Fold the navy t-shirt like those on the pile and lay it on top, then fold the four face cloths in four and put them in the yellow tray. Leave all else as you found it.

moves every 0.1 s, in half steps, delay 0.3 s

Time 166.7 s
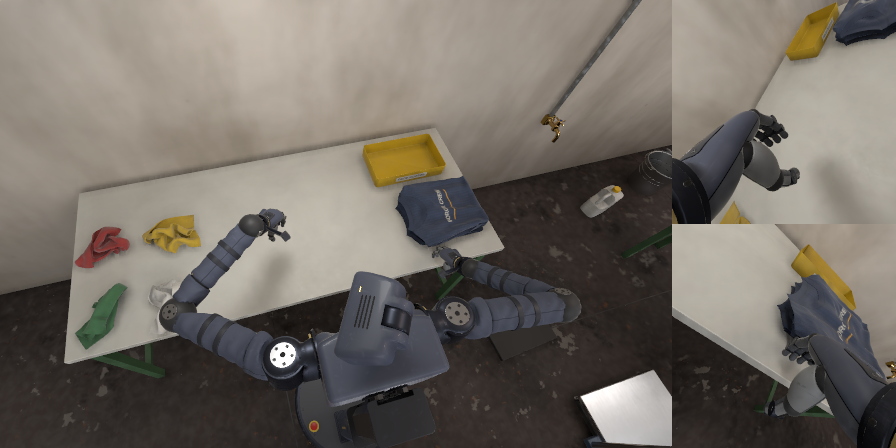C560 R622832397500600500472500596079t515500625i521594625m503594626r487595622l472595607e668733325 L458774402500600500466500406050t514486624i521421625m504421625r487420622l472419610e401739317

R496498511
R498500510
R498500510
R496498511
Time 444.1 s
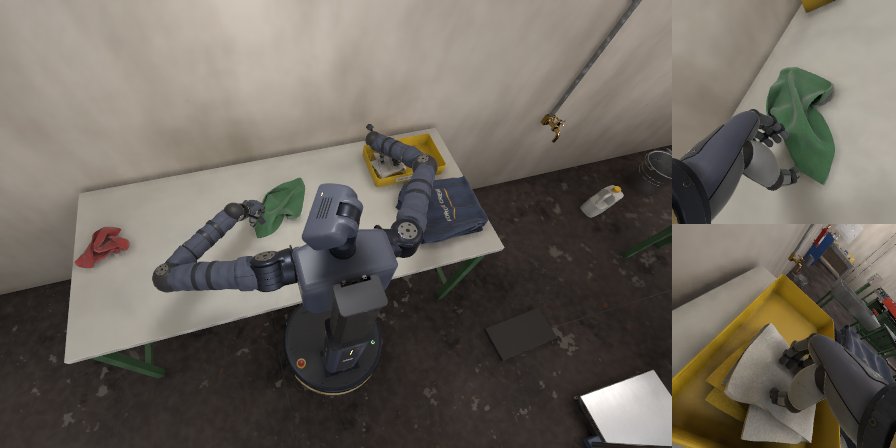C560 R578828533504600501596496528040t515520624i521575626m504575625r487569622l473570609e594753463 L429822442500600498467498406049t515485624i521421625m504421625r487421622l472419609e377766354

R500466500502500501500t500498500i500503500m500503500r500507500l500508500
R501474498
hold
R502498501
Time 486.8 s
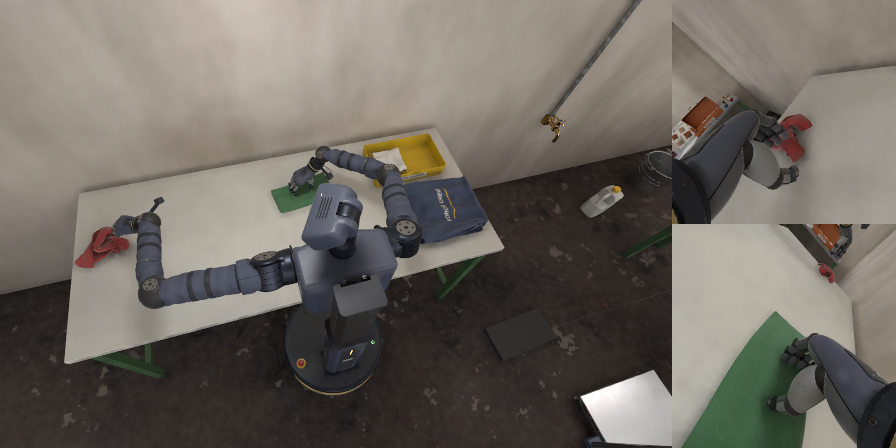C560 R475835490497600499410497456059t515510624i521583625m504584625r487584622l473586610e562770465 L311810418475597506594526477045t515483624i521423626m504424625r487423621l472421609e377752336

Rt500499501i501501501
R500508500t501500501
hold
Rt501500500
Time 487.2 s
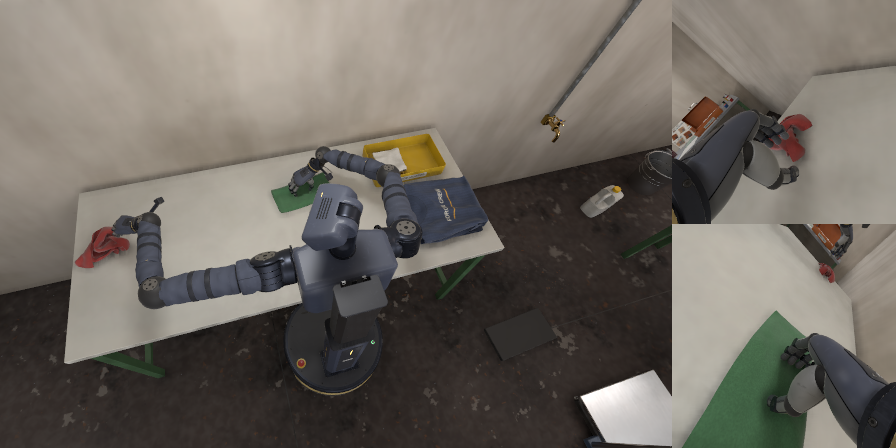C560 R474836489497600499410497456059t514509624i521583625m504584625r487584622l473586610e562771465 L311809418475597507594526477045t515483624i521423626m504424625r487423621l472421609e377752336

Rt500502500i500500499r500495500l500495500
Rt501509500i500496500m500498500
Rt501516499i499492500m500495500r500495500
Rt501518498i499491500m500494500r500497500l500498499
R500506500t501517497i500491499m500493499r500496500l500496500
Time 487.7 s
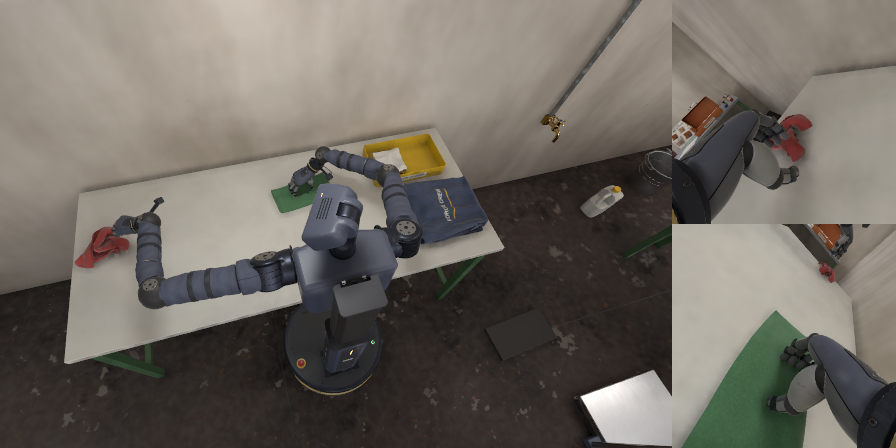C560 R474836489497600499410497456059t515509625i521584626m504584625r487584622l473585610e562771465 L311809418475597507594526477045t515483624i521423626m504424625r487423621l472421609e377752336

Ri500491499m500493499r500493500l500493500
R503506499t500507499i500492499m500493500r500492500l500493500
R503506499t500501500r500493500l500493500
R502508501t500498501i500498500m500497501r500495500l500495500
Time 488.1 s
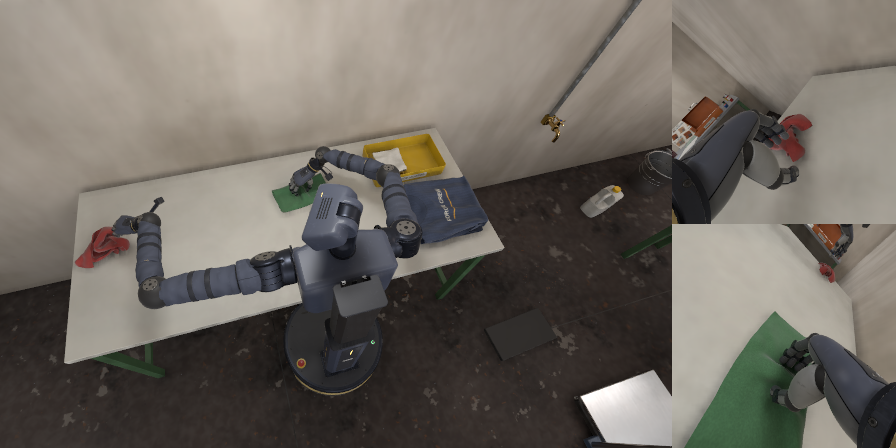C560 R474836489497600499410497456037t516525623i521576625m504578625r487578622l473579609e562771465 L311809418475597506594526477045t515483624i521423626m504424625r487423621l472421609e377752336

Rt500497501m500498500r500496500l500496500
Rt500496501r500497500l500497500
Rr500497500
Rt500496501r500499500
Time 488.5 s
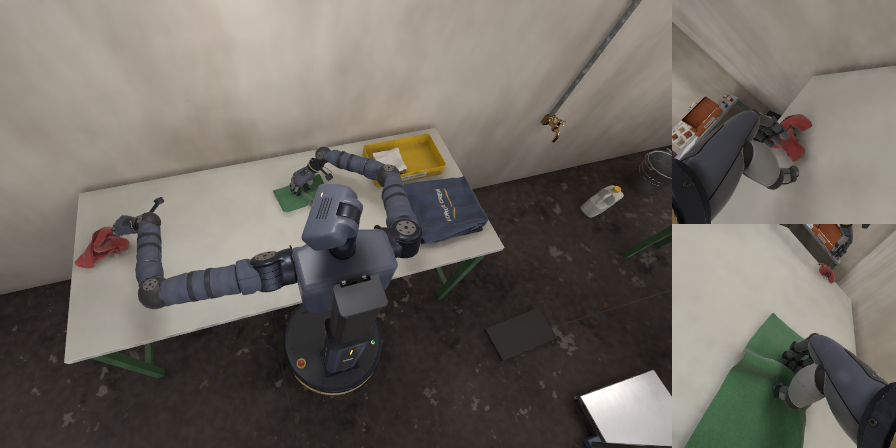C560 R474836489497600499410496456026t516530622i521570625m504571625r487569622l473571609e562771465 L311809418475597507594526477045t515483624i521423626m504424625r487423621l472421609e377752336

R502510501t500495502i500502501m500500501r500502500l500502500
Rt500498501i500501500r500501500l500501500
R504508501t500504500i500497500m500499500r500499500l500500499
Rt501511498i500494499m500497500l500498500
Rt501509498
Rt501511497i500493498m500496499r500498500l500498500
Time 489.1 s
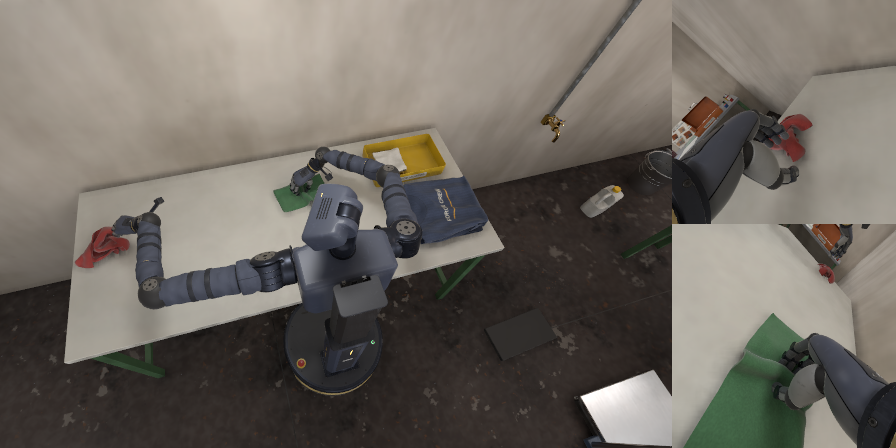C560 R474836489496600499410496456026t515528623i521569625m504570625r487568622l473569609e562771465 L311809418475597507594526477045t515483624i521423626m504424625r487423621l472421609e377752336

Rt500508498i500494499m500496500r500497500l500497500
R502508501t500508498i500494499
Ri500494499m500497500
Rt501508498i500493499m500496500r500498500l500498500
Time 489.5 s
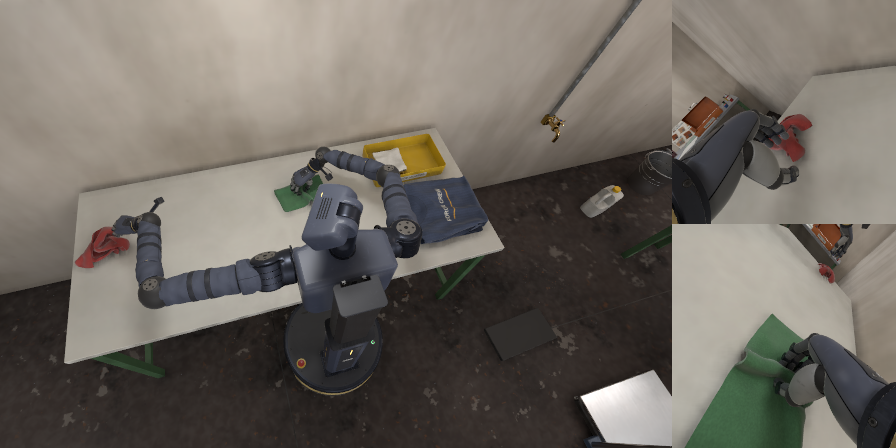C560 R474836489496600499410496456015t516536622i521565624m504567624r487565622l473567609e562771465 L311809418475597506594526477045t515483624i521423626m504424625r487423621l472421609e377752336

Rm500496499r500498500
Rt501509497r500498500l500498500
Rt501510497i500492498m500496499r500497500l500498500
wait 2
Rm500496499l500499500
hold
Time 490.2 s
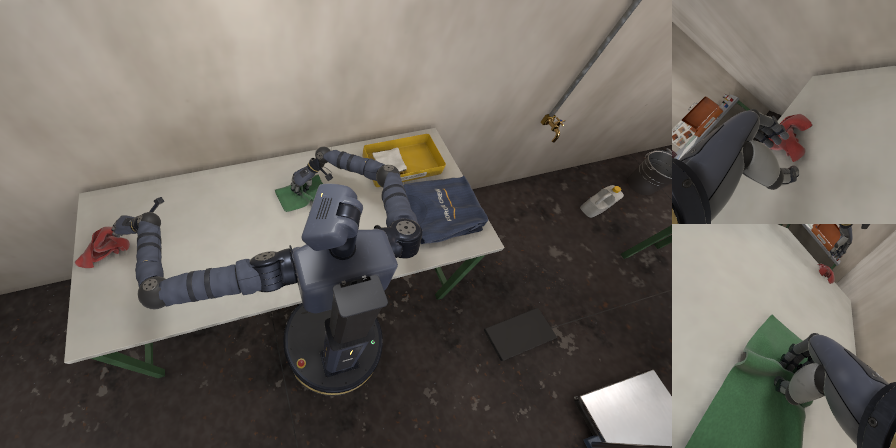C560 R474836489496600499410496456010t516538622i521563625m504564624r487561622l472562609e562771465 L311809418475597507594526477045t515483624i521423626m504424625r487423621l472421609e377752336

Rr500499500l500499500
Rt501510496i499492498
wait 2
R502498501
R504494501
R503492503
R504488501r500499500
R502484501m500497499
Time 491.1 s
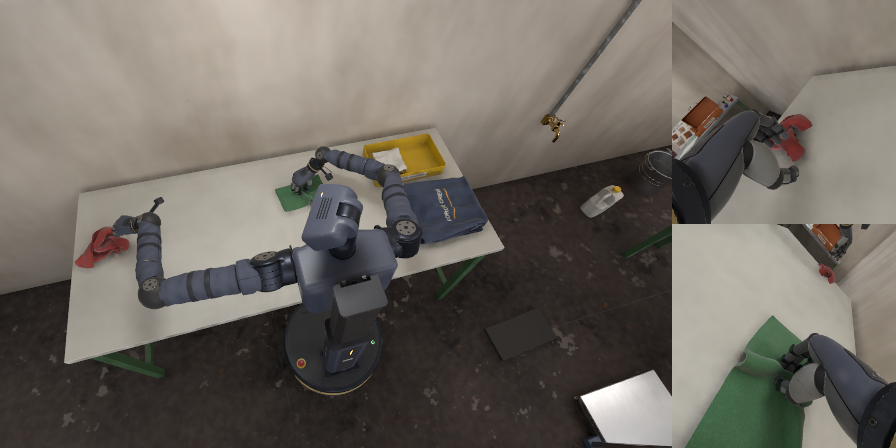C560 R474835489497600499410496456009t516538622i520562625m504563624r487559622l472561609e562771465 L311810418475597506594526477045t515483624i521423626m504424625r487423621l472421609e377752336

R502484501498500499500t501510497i500492498
hold
Rm500497499l500499500
Rt501511496i500492497m501496499r500498500
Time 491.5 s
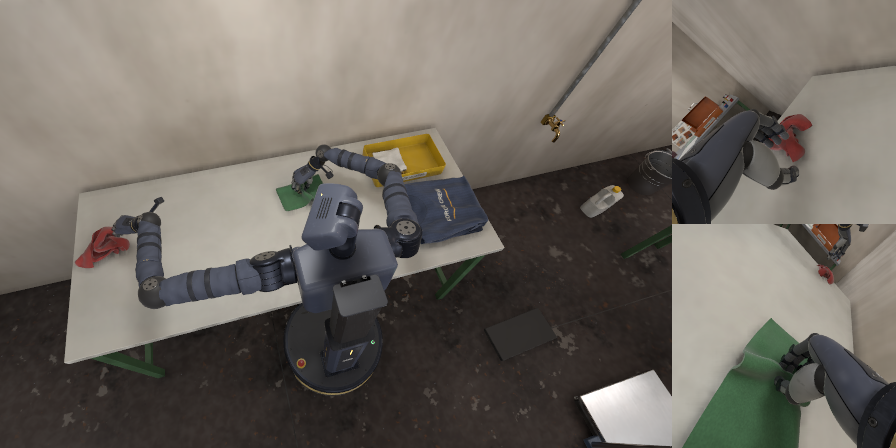C560 R475833489497600499410497456009t516538622i520562625m504562624r487559622l472561609e563770465 L311809418475597506594526477045t515483624i521423626m504424625r487423621l472421609e377752336

Ri500491497
R500498500l500499500
R500490500m500496499
R500480500
R500468500501502498500
R501458498t501512496
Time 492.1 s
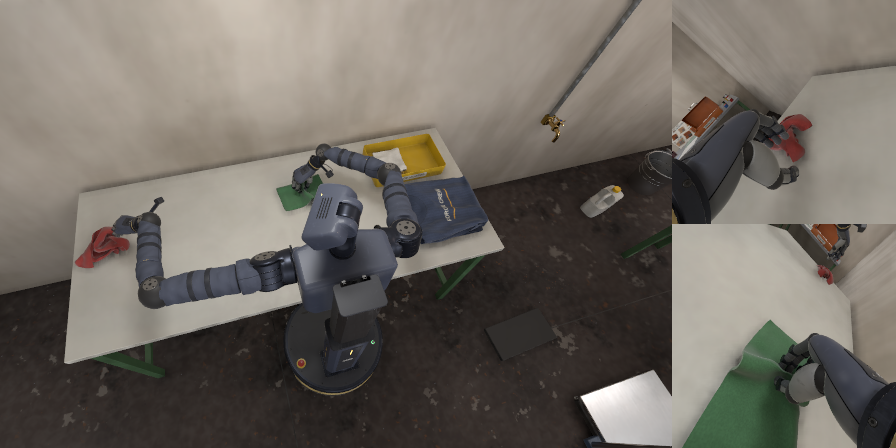C560 R475832490497600498410497456008t516538623i521561625m505562625r487558622l472560609e563769465 L311809418475597506594526477045t515483624i521423626m504424625r487423621l472421609e377752336

R501452498
R501448498e509464505
R501446498e507466505
R501446498501500498500e506472502
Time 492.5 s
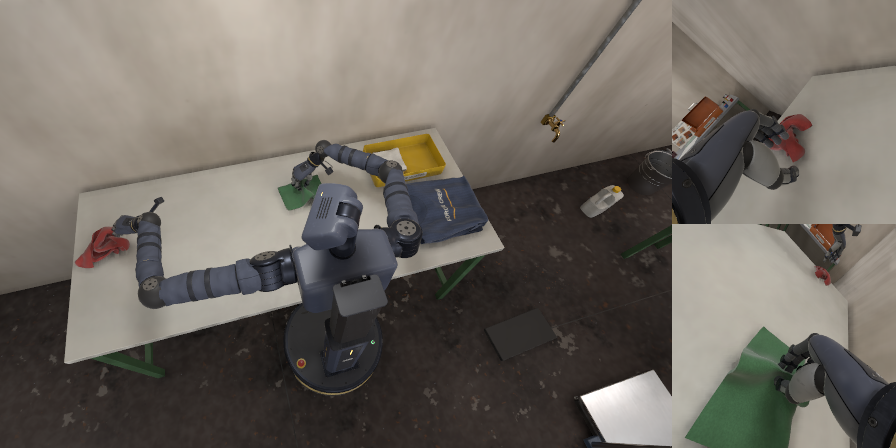C560 R475825489498600498410497457008t516538623i521561625m504561625r487557622l472559609e564766466 L311809418475597506594526477045t515483624i521423626m504424625r487423621l472421609e377752336

R501446496503502499500e507472503
R503448497501506498500e512468502
R507446498500508500500l500499500e516468502
R510448497500510500500e523466500
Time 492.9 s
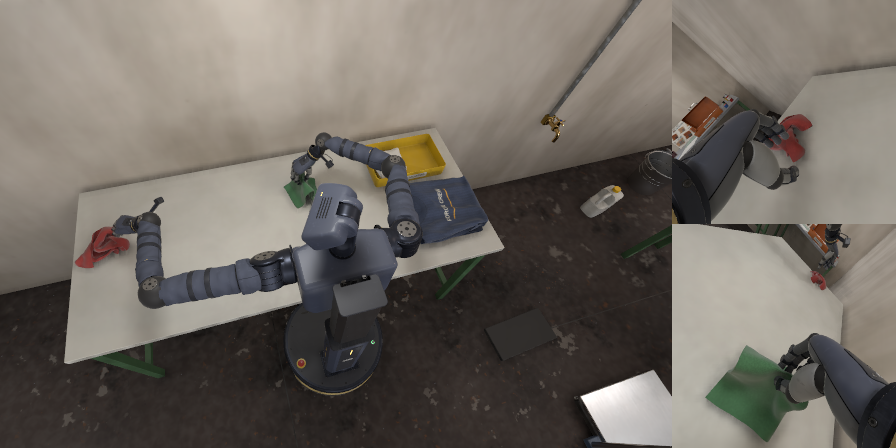C560 R475814489498600499410498457008t516539623i521561625m504562625r487557622l472559609e566759467 L311809418475597506594526477045t515483624i521423626m504424625r487423621l472421609e377751336

R514452497501512498500e523468500
R514458497499512497500e522476498
R511466498500508500500e518478498
R510480497500506500500e513486499
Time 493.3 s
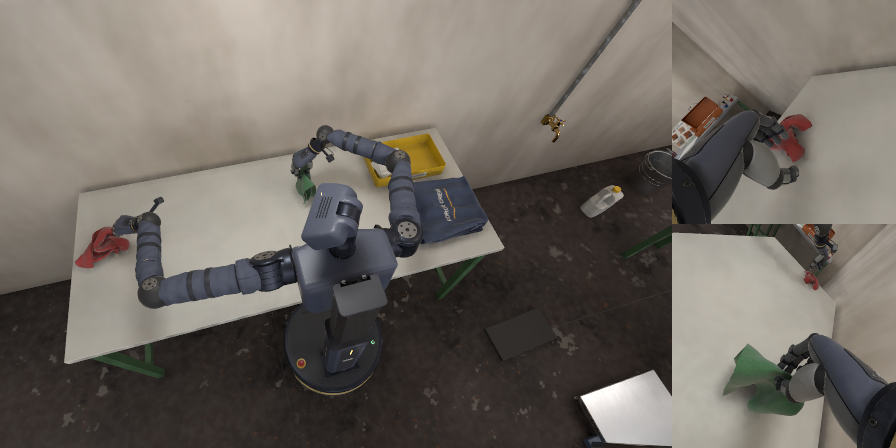C560 R476802489499600500407499462008t516539623i521561625m504562625r487557622l472558609e569752467 L311810418475597506594526477045t515483624i521423626m504424625r487423621l472421609e377752336

R506488500
hold
Rr500499499
hold
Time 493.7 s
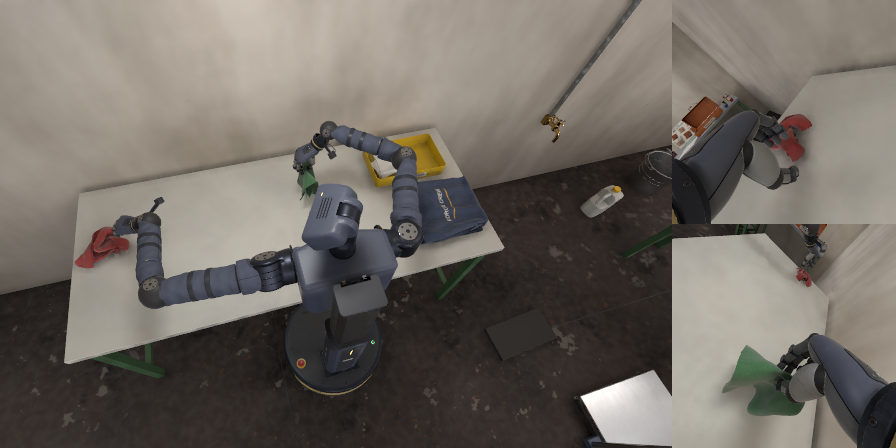C560 R479795488500600500405500469008t515539623i521561625m504562625r487557622l472558609e573747467 L311810418475597506594526477045t515483624i521423626m504424625r487423621l472421609e377752336

hold
hold
hold
hold
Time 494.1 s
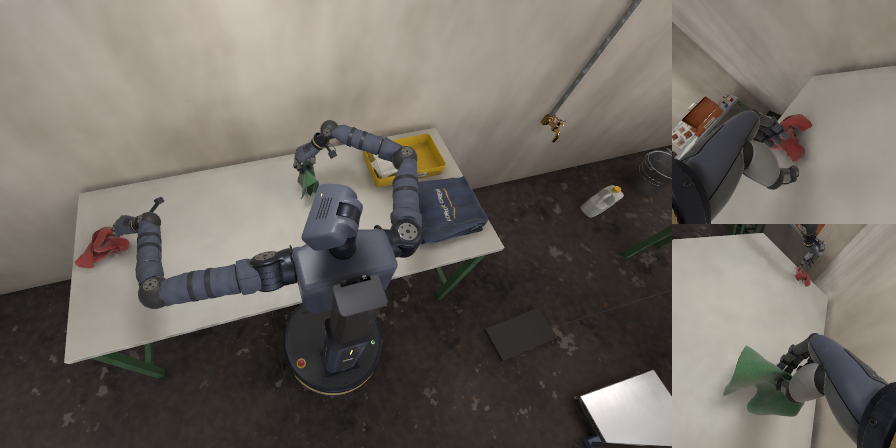C560 R479794488500600500405500469008t515538623i521561625m504562625r487557622l472558609e574747467 L311809418475597506594526477045t515483624i521423626m504424625r487423621l472421609e377752336

hold
hold
hold
hold
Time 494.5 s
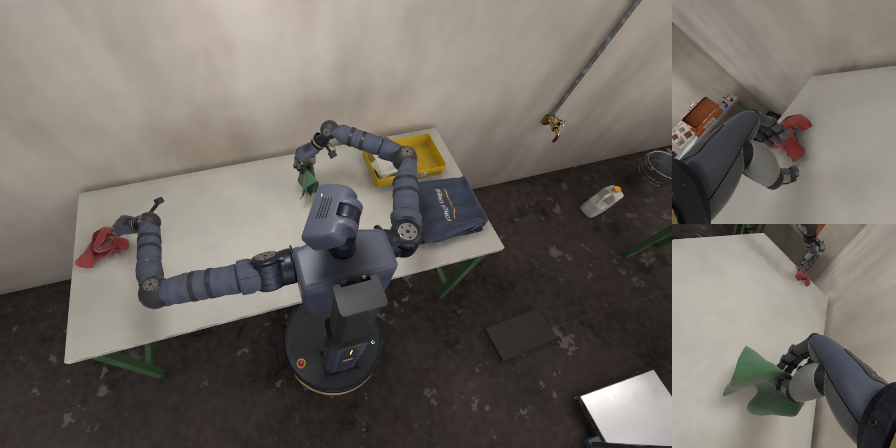C560 R479794488500600500405500469008t515538623i521561625m504562625r487557622l472558609e574747467 L311809418475597506594526477045t515483624i521423626m504424625r487423621l472421609e377752336

hold
hold
hold
hold
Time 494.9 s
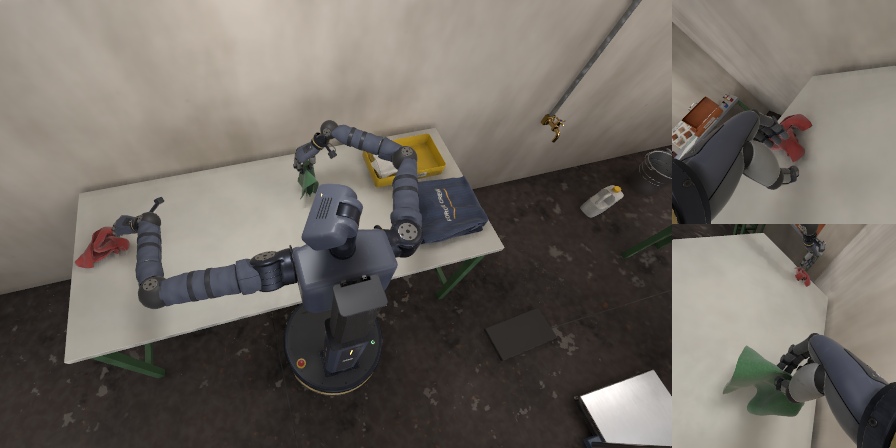C560 R479794488500600500405500469008t515538623i521561625m504562625r487557622l472558609e574747467 L311810418475597506594526477045t515483624i521423626m504424625r487423621l472421609e377752336

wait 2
R515494501501504498500
R530488505501510498500
R548482508502516501500
R563476509502522501500
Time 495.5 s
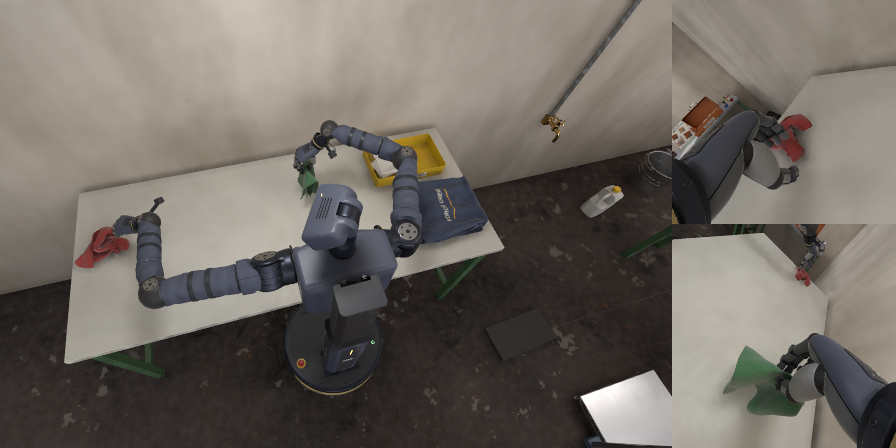C560 R479794488500600500405500469008t515538623i521561625m504562625r487557622l472558609e574747467 L311810418475597506594526477045t515483624i521423626m504424625r487423621l472421609e377752336

R575474511502526501500
R579472511502528501500e578474474
R581472512501528498500
R583474512501528498500
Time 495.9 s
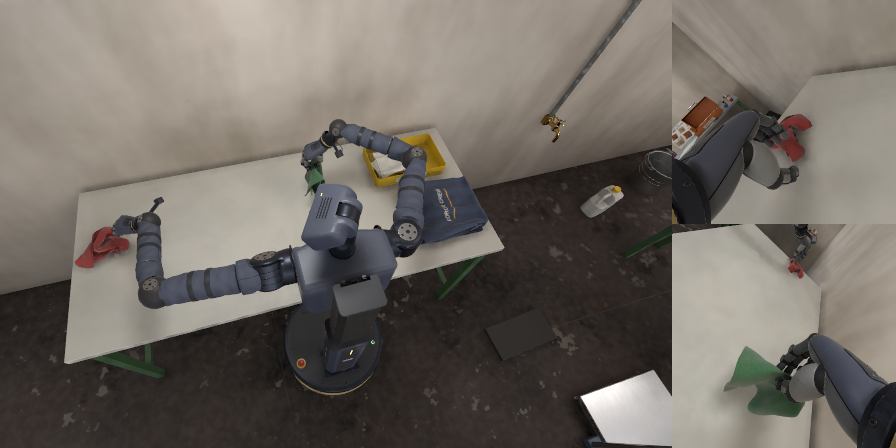C560 R489791490500600501402501481008t514538623i521561625m504562625r487557622l472558609e584745465 L311810418475597506594526477045t515483624i521423626m504424625r487423621l472421609e377752336

R583476512503528499500m500496499
R583478512502528501500
R583482512502528501500i499491498e565492458
R583484512501528498500m500495498e562490455
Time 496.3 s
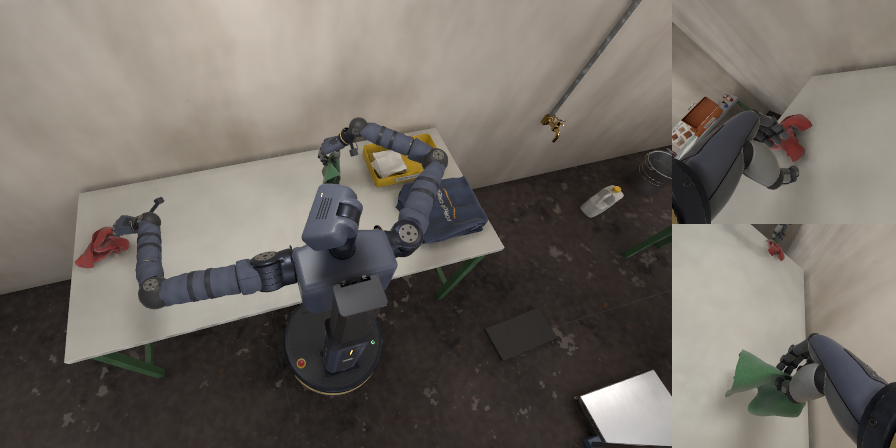C560 R507785493501600502400501502008t513538623i521561625m504562625r487557622l472558609e601740459 L311810418475597506594526477045t515483624i521423626m504424625r487423621l472421609e377752336

R583486512501528498500r500498500
R584492510503528499500t504513496l500499500
R584494510503526499500
R586496511501526498500i500492497m500494498
